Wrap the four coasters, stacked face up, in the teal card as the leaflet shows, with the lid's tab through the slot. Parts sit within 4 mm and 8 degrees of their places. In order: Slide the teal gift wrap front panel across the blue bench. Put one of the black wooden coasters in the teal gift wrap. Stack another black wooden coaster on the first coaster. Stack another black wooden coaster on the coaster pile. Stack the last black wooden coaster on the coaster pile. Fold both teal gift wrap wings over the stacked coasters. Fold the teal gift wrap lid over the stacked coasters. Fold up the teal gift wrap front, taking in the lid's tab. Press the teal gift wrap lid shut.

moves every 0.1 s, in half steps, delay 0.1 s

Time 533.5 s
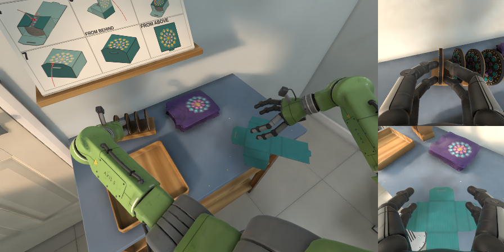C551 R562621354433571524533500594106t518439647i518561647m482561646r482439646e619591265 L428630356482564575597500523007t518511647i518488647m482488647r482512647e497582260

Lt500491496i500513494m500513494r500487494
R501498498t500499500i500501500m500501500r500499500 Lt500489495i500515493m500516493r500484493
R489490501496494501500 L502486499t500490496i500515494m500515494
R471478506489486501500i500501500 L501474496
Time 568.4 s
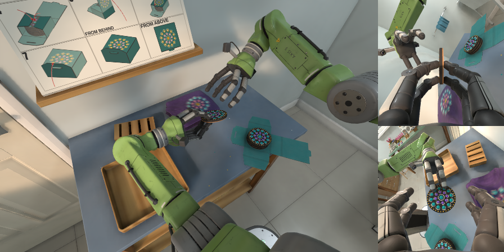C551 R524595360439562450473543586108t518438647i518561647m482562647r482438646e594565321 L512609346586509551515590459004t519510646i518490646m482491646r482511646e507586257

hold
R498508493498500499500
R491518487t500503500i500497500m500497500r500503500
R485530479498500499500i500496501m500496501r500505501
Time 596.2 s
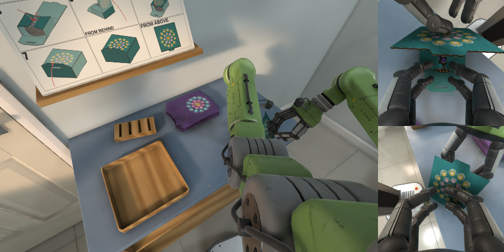C551 R579630346439579489483500599014t518485646i518514646m482515647r482484646e618576276 L558637357532594488465500406030t518523647i518477647m482477647r482523646e530575287

R512520493 L494496500
R504510495i500502501 L484492504
R497506497 L472490509t501500500
R494508498i500503501 L461490513
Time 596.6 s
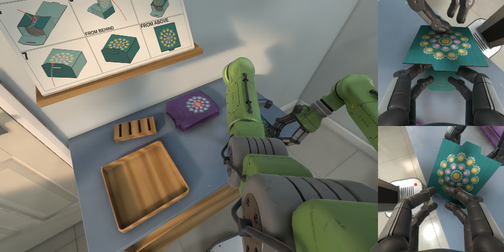C551 R582635345441580490483500599014t518485646i518515646m482515647r482484646e618578274 L557637357532594488465500406031t518523647i518476647m482477647r482523646e529574288

R494510498 L452492515
R494508498 L445492517501500502500t500497500i500504499m500504499r500497500
R496508499 L449492516503498511500t500495500i500506499m500506499r500495500
R499508498 L459494513505494518500m500506500
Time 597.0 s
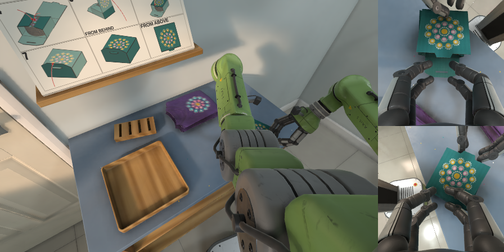C551 R581637345442581490483500599015t518485646i518515646m482515647r482484646e618578274 L547635361532594488465500406030t519522646i518476647m482478647r482522646e526572291

R501506498i500503501 L473498507502476521500t500495500i500505500m500505500r500495500
Rm500502500 L484500504495456517500t500495500i500505500m500504500r500495500
L496502499490442512500
Rm500502500 L503502497488438507500t500498499i500503499m500504499r500496499
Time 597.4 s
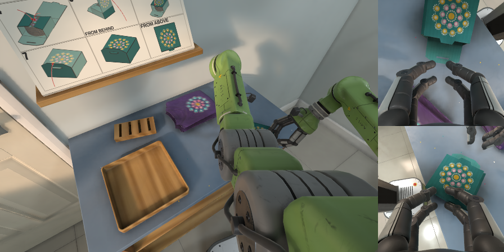C551 R581638345441581490483500599016t518485646i518516647m482514646r482484646e618578275 L540635363521597492482496402017t519516646i518482647m482485646r482516647e526572291

L506504493488436507500t500494498i500509497m500510497r500491497
Rm500503501 L506504493486436504500t499500500i500501500m500500501r500500501
L506504493486436504500t500501501i500500501m500497501r500502501
L506502495486436504500
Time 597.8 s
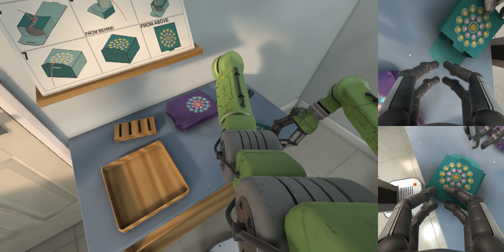C551 R581638345441580490483500599016t518485646i518516647m482514646r482484646e618578275 L541636362520598492528487405006t519511645i518489645m482491645r482510645e526572290

Rm500503501 L507502496488436505500
Ri500502501 L506504493488436505500t500501500
L506504493486438504500
Rm500503501 L506504493487438502500
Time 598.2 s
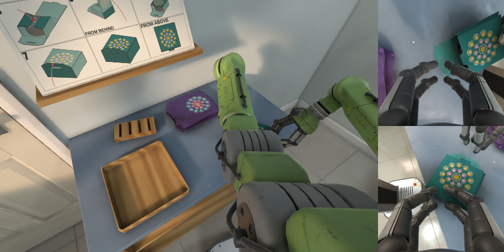C551 R581638345441580490483500599016t518485646i518516647m482515646r482484646e618578275 L543637362520598493569481430011t519514646i518486646m482486647r482514647e527571289

Rm500503501 L505502497491448504500
Re499498502 L503502497493462502500e501506498
L503500497496478501500
L501500496498490501500
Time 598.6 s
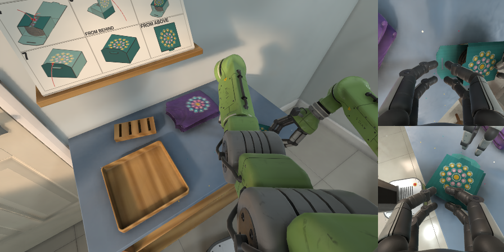C551 R581638345441580490483499599016t518485646i518516647m482515647r482484646e618578275 L544637361521598493590478462012t519514646i518486646m482486647r482514647e527571289

L501498498
Ri500501501
hold
hold
L502514499501502498500
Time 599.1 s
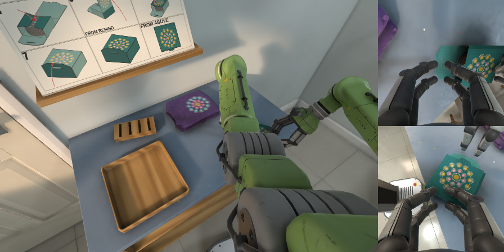C551 R581638345441580490483500599016t518485646i518516647m482515647r482484646e618578275 L544638361520598492592478466012t519514646i518486646m482486647r482514647e527572289

R499502498m500503500 L504528499501504498500
L504532499500504500500
L502528499
L501520498
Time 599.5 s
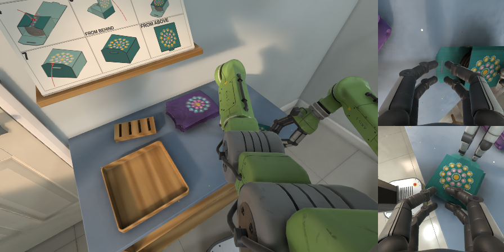C551 R581638345441580490483499599015t518485646i518516647m482515646r482484646e618578275 L545642361521597492591478465012t519514646i518486646m482486647r482514647e527572290

L501512496
Rm500503501 L503504497
L506500495
L508500494
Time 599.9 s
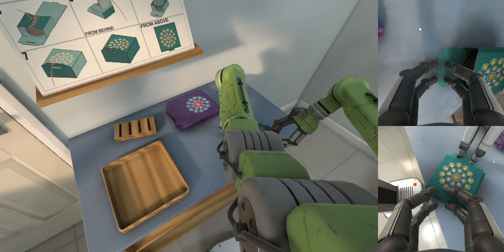C551 R581638345441580490483499599015t518485646i518516647m482516646r482484646e618578275 L545645361521598492591478464012t519514646i518486646m482486646r482514647e528572290

Rm500503501 L508500494
Ri500501500 L508502494m500501500
L510502495
L510500495i500504499m500504499
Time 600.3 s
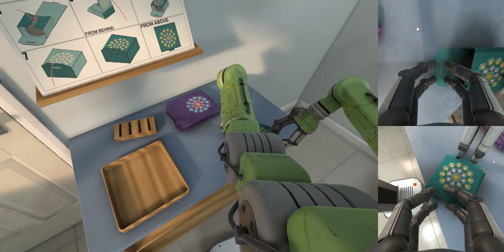C551 R581638345441581490483499599015t518485646i518516647m482516646r482484646e618578275 L546645360520598492591478464015t519514646i518483647m482483647r482514647e528573289

L508496494499500498500
L506494495i500507498m500507498
L505492497i500508498
L505488497499500496500i500509497m500509498
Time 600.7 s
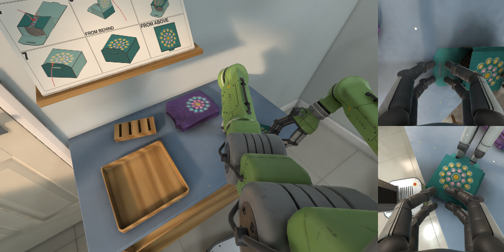C551 R581638345442581491483499599015t518485646i518516646m482516646r482484646e618578274 L547644360520598492591478465017t519514646i518481648m482482648r482514647e528573289

Rm500503502 L506486495i500510497
L507484496499500496500i500511497m500510497
L510482495497500495500m500510497
L510480495i500512496m500511496
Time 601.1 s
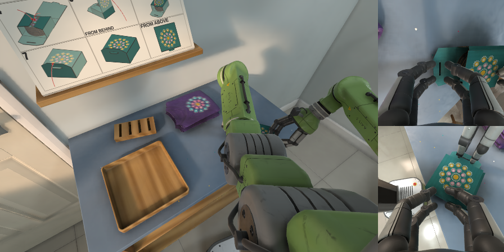C551 R582638345442581491483500599015t518484646i518515646m482515647r482484646e618578274 L547642360522597492591477465016t519514646i518482648m482482648r482514647e528572288

L512480493497500495500m500511496
Ri500502501 L515482492498500493500i500511496m500511496
Rm500504501 L517484490i500510496
Rm500505501 L520486489498502493500i500509497
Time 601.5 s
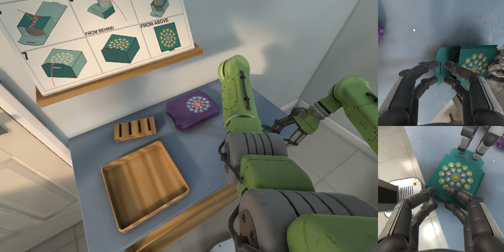C551 R582638345442581491484500599015t518484646i518515646m482515647r482484646e618578274 L548637359524597491590474465012t519514646i518486646m482486646r482514647e528572288

L524486488496502493500
L524490488i500503499m500503500
L522494490497500495500i500500501m500499501
L520494489497500495500i500497502m500496502
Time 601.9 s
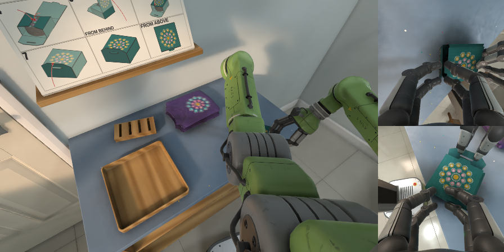C551 R582638345442581491484500599015t518484646i518515646m482515647r482484646e618578274 L552633358527596490589471465004t519514646i518494643m482495643r482514647e529571288

L519496491497500495500i500495503m500494503
L517498490497500495500i500494503m500493503
Ri500502501 L513500491i500493503m500493503
L510502493499500498500i500493503m500493503
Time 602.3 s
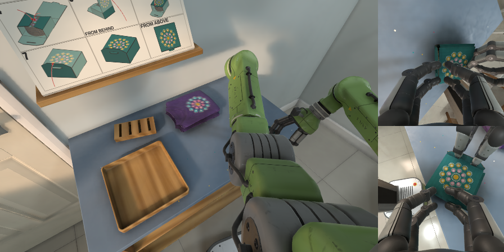C551 R582638345442581491483500599015t518484646i518516646m482515647r482484646e618578275 L557631356530595488588468465006t519514646i518492645m482492645r482514647e530571287

Rm500505501 L510504493i500493502m500492503
L509506492499500498500i500493502
L509508492i500493502m500493502
Li500494502m500494502
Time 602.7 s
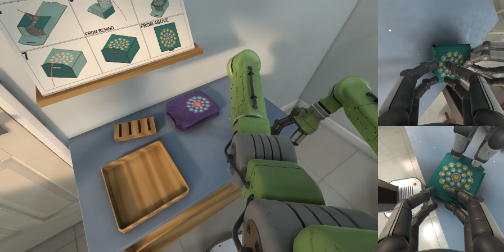C551 R582638345442581491483500599016t518484646i518516646m482515647r482484646e618578275 L559631356531594488588467465010t519514646i518488646m482488646r482514647e530571287

L504508495
L502502494
L499494496m500495503
L489484501
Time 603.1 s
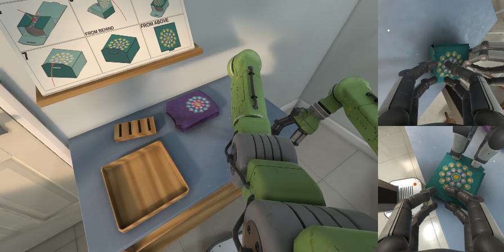C551 R582638345442581491484500599015t518484646i518516646m482515646r482484646e618578275 L559630355531594488588467466013t519514646i518485647m482485647r482514647e530571287

L475476507i500498501
L459472513i500502499m500502499
L449476516i500504499m500504498
L454480516m500504498
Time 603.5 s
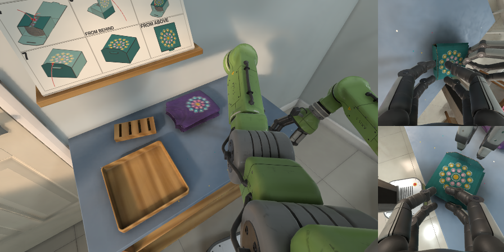C551 R581638345441581490483500599016t518484646i518516647m482516647r482484646e618578275 L555626357531594488588466466016t519514646i518482648m482482649r482514647e529569288

L463484512m500503499
L479490506
L491496502
hold
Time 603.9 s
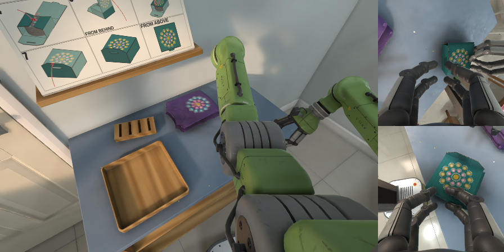C551 R581638345442581490483500599016t518484646i518516647m482516647r482484646e618578275 L547623360532594487587466466012t519514646i518486647m482486647r482514647e526566291

hold
Ri500501501
Rm500503501
Ri500500501
R501496496 L501498490506508500500
R503488497499500498500m500502501 L506496481515520500500
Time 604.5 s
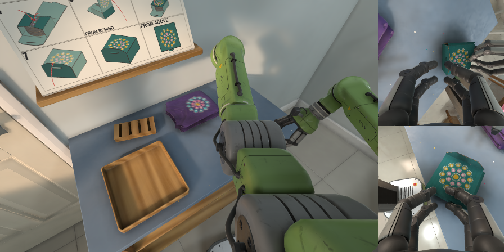C551 R581638345441581490483500599016t518484646i518516647m482517647r482484646e618578275 L547623360531594488587466465012t519514646i518486647m482486647r482514647e526566291

R502474507492504491500m500500501 L513496470525536501500
R500462521486508485500i500499499m500498499 L518494461533548501500
R493460544474514476500m500497499 L519496456536554504500
R486466561466520467500 L519498456536554506500
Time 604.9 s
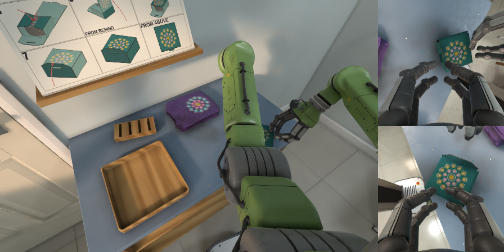C551 R582633348447584486488509599016t518484646i518516647m482517647r482484646e618576278 L550622354528596498574477436012t519514646i518486647m482486647r482514647e527573281

R479478571466524461500 L519502458535554508500
R479494571467524457500 L521508458535556510500
R480510569471524456500 L521514458533554514500
R481522563475524457500 L519518458531552515500
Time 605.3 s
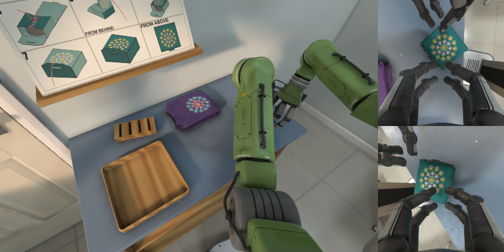C551 R579630363469590470510534593015t518484646i518515647m482516647r482484646e613566302 L554623346524596513542502409012t519514646i518486647m482486647r482514647e528581265

R484536547483520466500 L519522456530554517500
R488544528491514474500 L519528456532554520500
R493540510498508487500 L520532454531554524500
R496528499 L519534456528552525500
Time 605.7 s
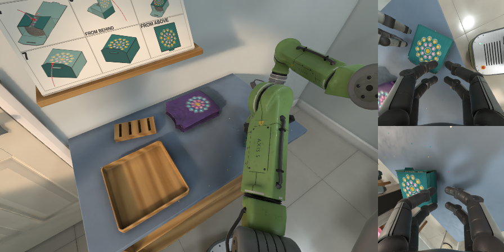C551 R576638372486591461530542586015t518484646i518515647m482516647r482484646e604559323 L558628337518594527503527404012t519514646i518486647m482486647r482514647e528587249

R500516494 L519544464525546522500
R501506496 L516552475520536518500
L510546488512520510500
L504532499
